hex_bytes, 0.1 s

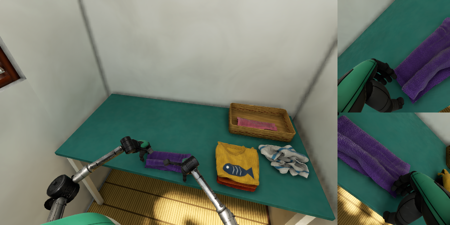R 56 824 498, -5 99 -13, 17 13 98, 50, tips 15 15 125, 21 79 125, 4 79 125, -13 80 122, -27 82 109. L -163 789 598, -1 100 -3, -32 -3 -95, 44, tips 15 -17 124, 21 -76 125, 4 -77 125, -13 -77 122, -27 -79 110. Base. Camera 1651, -2 62 78, 100 4 0

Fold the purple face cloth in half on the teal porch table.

7FC81E7FB8008008007D68008008008008008008008008008008008008008008008008008008008008008A4800800800800800800800800800800800800800800800800800800
